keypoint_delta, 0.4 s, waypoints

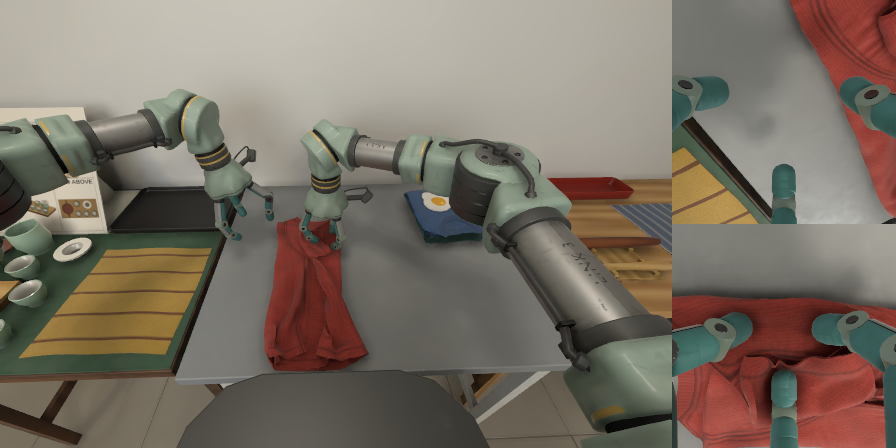R -21 465 470, -1 100 0, -39 0 -92, 42, tips 0 -31 146, 25 14 147, -24 14 146. L -197 408 469, 20 98 0, 97 -20 12, 77, tips 0 47 146, 40 -23 147, -40 -23 147. Base. Camera 485, 0 67 75, 100 0 0

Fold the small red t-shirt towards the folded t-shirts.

R497502498507500520489500480t500493500i506504500m483509501 L500500500505499501496501500t500500500i500500500m500500500 B500500500
